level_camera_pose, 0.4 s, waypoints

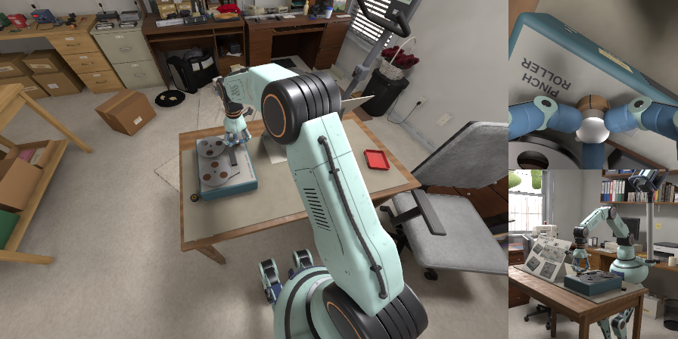R -79 559 533, -1 100 0, 28 0 -96, 20, tips 0 -18 131, 15 9 132, -15 9 132. Base. Camera 665, 0 82 57, 100 0 0
R480640383499600500528500404020t500500500i500500500m500500500 B500500500

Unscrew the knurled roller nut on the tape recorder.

R480639383499600500525500403022t500498500i502501500m498501500
